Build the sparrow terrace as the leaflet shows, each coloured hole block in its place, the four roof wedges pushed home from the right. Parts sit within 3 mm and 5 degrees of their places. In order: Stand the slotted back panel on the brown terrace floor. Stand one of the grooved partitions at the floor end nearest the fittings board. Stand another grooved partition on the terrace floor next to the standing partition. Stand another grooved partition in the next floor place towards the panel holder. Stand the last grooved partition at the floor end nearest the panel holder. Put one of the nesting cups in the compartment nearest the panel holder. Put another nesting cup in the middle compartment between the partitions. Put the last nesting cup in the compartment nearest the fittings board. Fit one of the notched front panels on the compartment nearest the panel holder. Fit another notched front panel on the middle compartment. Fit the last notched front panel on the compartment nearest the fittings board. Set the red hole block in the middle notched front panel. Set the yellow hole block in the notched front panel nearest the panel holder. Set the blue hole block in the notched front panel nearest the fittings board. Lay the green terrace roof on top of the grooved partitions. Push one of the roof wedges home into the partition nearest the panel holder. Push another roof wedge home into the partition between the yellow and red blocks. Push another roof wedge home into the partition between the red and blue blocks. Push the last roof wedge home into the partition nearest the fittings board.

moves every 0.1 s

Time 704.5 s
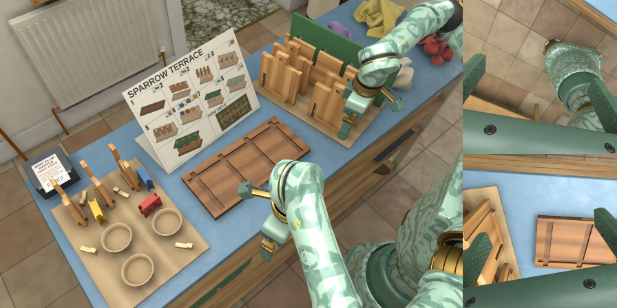C556 R577690401500600500442500419110e632637447 L522680319499600500558500582110e547646254

hold
B501502499
B504507498
L500500499 B508513497
R498500499 B511520495
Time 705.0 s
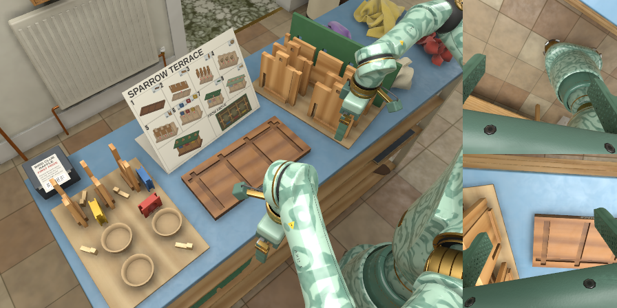C556 R573690400500600500441500419110e630637446 L518680318499600500558500581110e543646253

B515526493
B518532491
B521536490
L499500500 B523540489
B525543488
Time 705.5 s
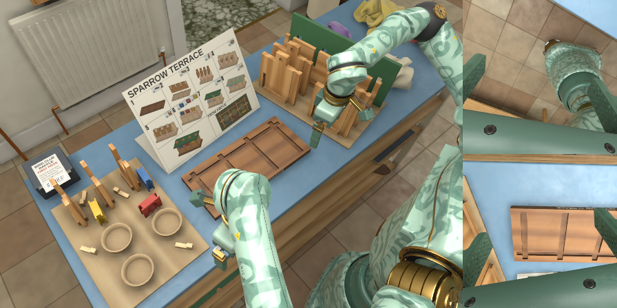C556 R556689394500600500438500421110e615637438 L498680314499600500561500579110e522646248

B527545487
B527546487
B527546488
B526544488
B525542488
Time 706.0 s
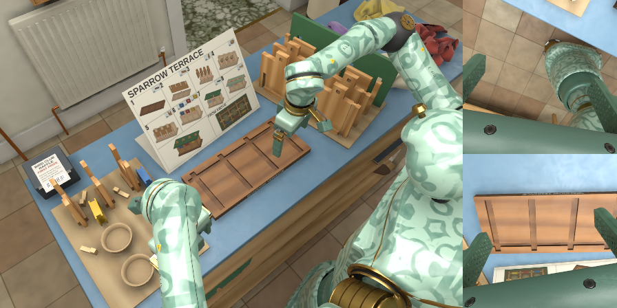C556 R532690387500600500435500424110e594637428 L471680310499600500565500576110e492646243

B523539489
B520536491
B517531492
B514525493
B511519495
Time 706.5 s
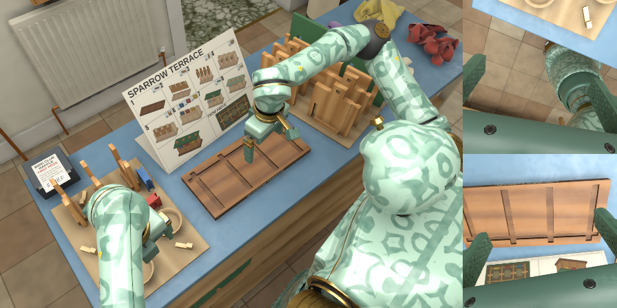C556 R516690383500600500432500426110e578637422 L452680307500600500567500574110e470646240

B508513496
hold
hold
R503499500
hold
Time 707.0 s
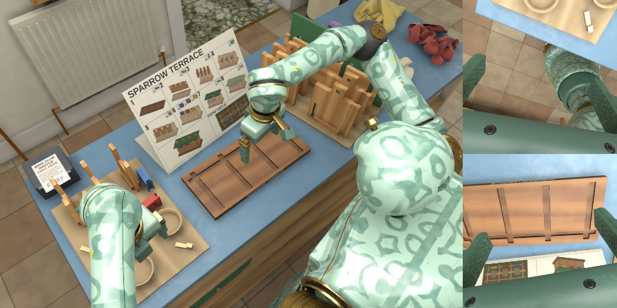C556 R515689383500600500432500427110e576637421 L450680308499600500568500574110e466646240

hold
hold
R501496500e501496499 L501496500e501497500
R502489499e503488497 L502488499e502489499
R502481499e504479495 L502481499e503481499
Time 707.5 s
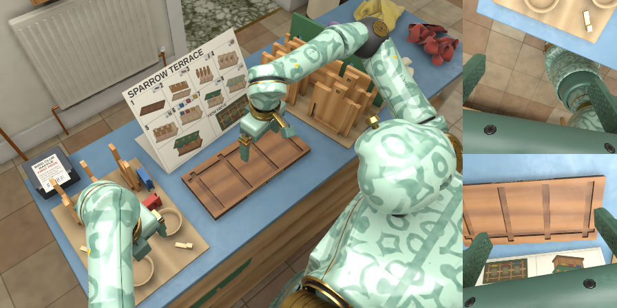C556 R515686382500600500432500427110e576635420 L450676308499600500568500574110e466644240

R501476499e505474493 L502476499e504475499
R501472499e505473492 L501472499e505473500
R500476499e504477494 L500476500e504477500
R500481500e503480496 L500480500e503480499
R500482500e503480496 L500481500e502480499
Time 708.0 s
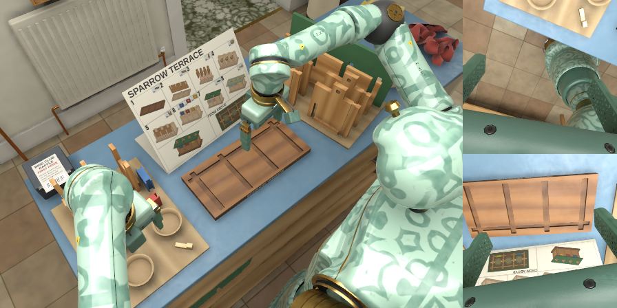C556 R515674382500600500432500427110e578622416 L450664307499600500568500574110e468631240

R500479500e503479496 L501480500e503478500
R500479500e503479496 L501480500e503478500
R500480500e502479496 L500480500e502479500
R500481500e502479497 L499480500e502478500
R500485500e502481498 L499484500e502480499
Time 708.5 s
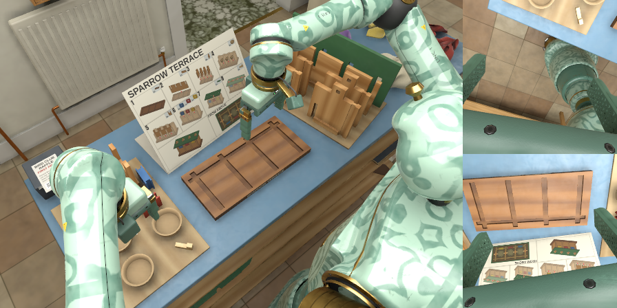C556 R515663382500600500432500427110e579610414 L450653307499600500568500574110e470619240

R500491501e501487499 L500492501e501487500
hold
R500500500
hold
hold
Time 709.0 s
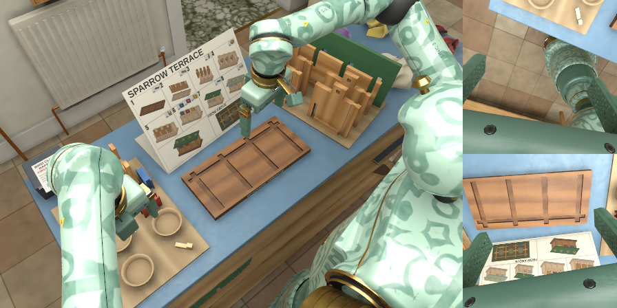C556 R515662383500600500432500427110e580607414 L450652308499600500568500574110e470616240

hold
R506501509500508500460
R512503520500517500460
R518506529500523500460
R522508533500527500466
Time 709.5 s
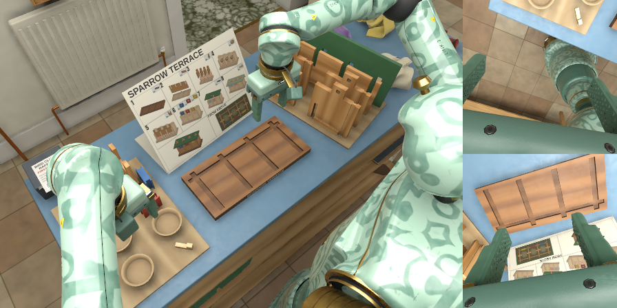C556 R520664392500600500415500447052e585608418 L450652308499600500568500574110e470616240

R523510535500530500500
R522510535500530500500
R522510535500530500500
R522509534500529499500
R522509534500529499500
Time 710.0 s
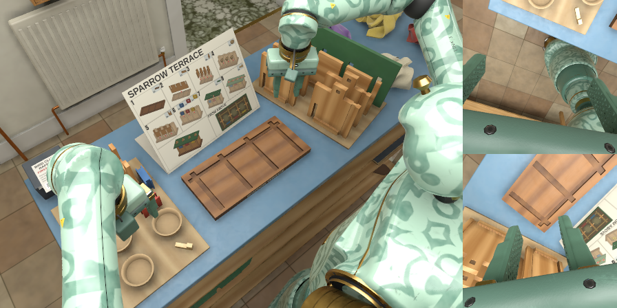C556 R533670410500600500400500500040e601614427 L450652308499600500568500574110e470616240

R522509534500530500500
R522510535501530500500
R522510535501529500500
R522509535500529500500
R522509535500529500500
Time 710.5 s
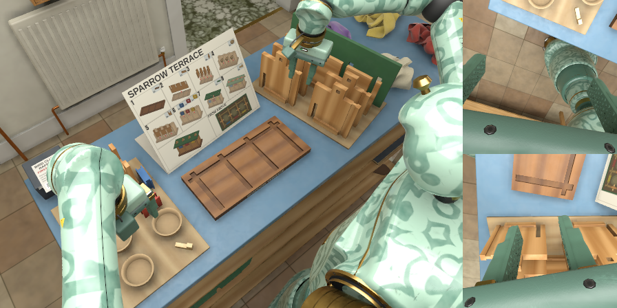C556 R545675429500600500416500554040e616620432 L450652308499600500568500574110e470616240

R522509534500529499500
R522510534500530499500
R522510535501530500500
R522510535501529500500
R522510534500529500500
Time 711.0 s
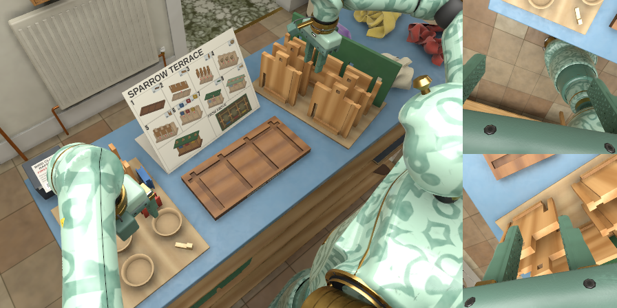C556 R557681448500600500457500590040e627626433 L450652308499600500568500574110e470616240

R522509535500529500500
R522509535500529500500
R522510535501529500500
R522510534501530500500
R521509534500530500500
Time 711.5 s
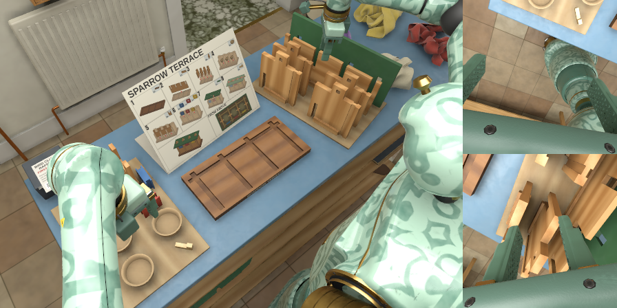C556 R570686466500600500512500599040e634631433 L450652308499600500568500574110e470616240

R521510535500529499500
R521510535500529499500
R521511534501529500500
R520513532501527500500
R516519525500521500500
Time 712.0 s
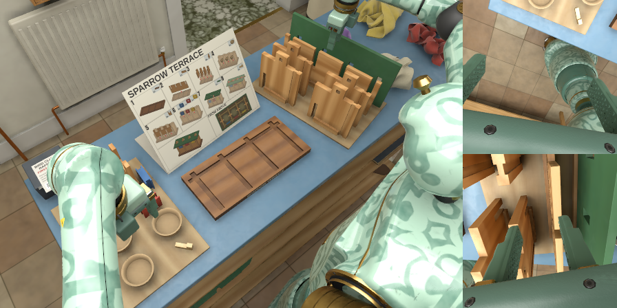C556 R582693484500600499560500580040e633635434 L450652308499600500568500574110e470616240

R509523516500513500500
R504521507501506500500
R501516502501502500500
R501509500
hold
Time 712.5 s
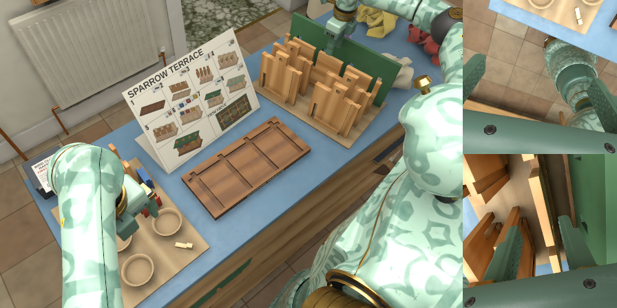C556 R584702487500600500567500574040e632639435 L450652308499600500568500574110e470616240

R500500499
hold
R500500500
R501506501
R501514502
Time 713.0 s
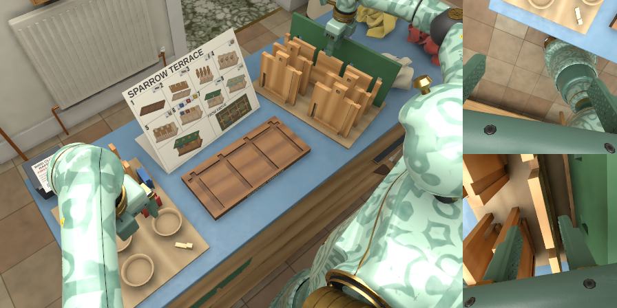C556 R584704488500600500567500574040e632640435 L450652308499600500568500574110e470616240

R501520502501500499500
R501523501
R501522501
R501519500
R500514500
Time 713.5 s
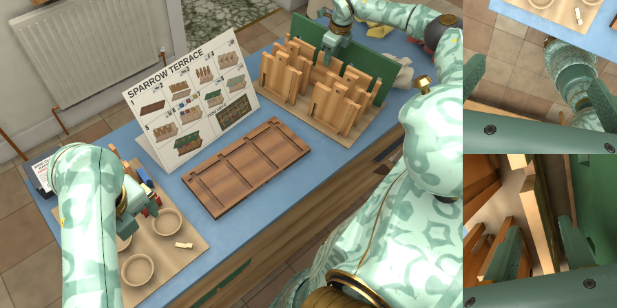C556 R584715488502600501567499574040e630644435 L450652308499600500568500574110e470616240

R500510500
hold
R500501499
hold
R500500499500500500460
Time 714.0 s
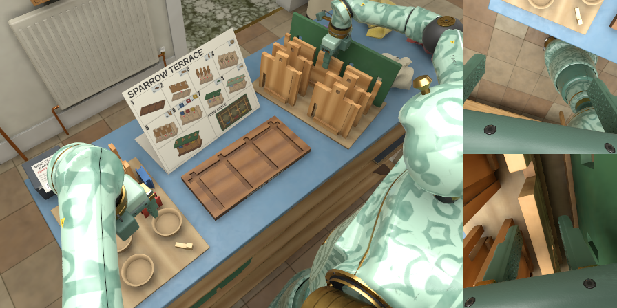C556 R584717488501600501567498574037e630646435 L450652308499600500568500574110e470616240

hold
R500499500
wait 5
R501498500
hold
R500498499
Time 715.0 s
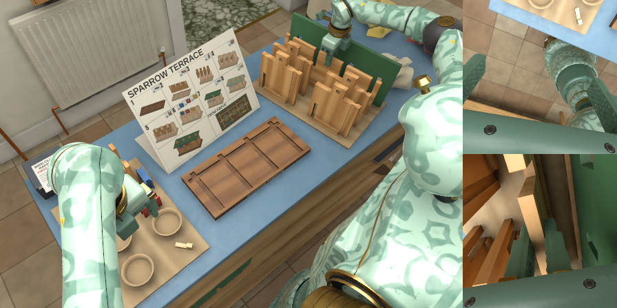C556 R584717488501600501567499575012e630646435 L450652308499600500568500574110e470616240

R500498499
hold
R500496499
R500488499
R501478500e501487500
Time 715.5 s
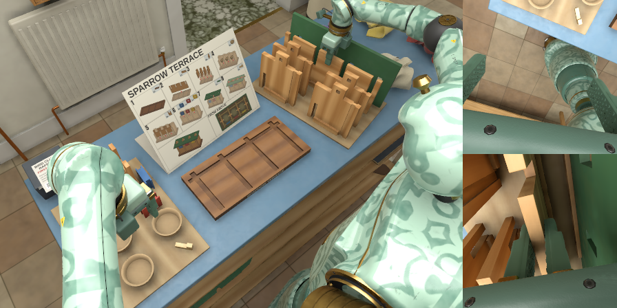C556 R584714488502600500567499574012e630645435 L450652308499600500568500574110e470616240

R501466500
R500455499
R500448499
R500445500
R500444500
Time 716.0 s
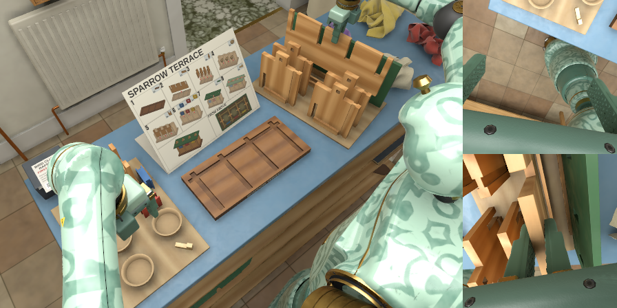C556 R584690488502600500567499574012e631634434 L450652308499600500568500574110e470616240

R499444499
R498445498
R496445496501498500500
R489448490501495500500
R481453482501491501500
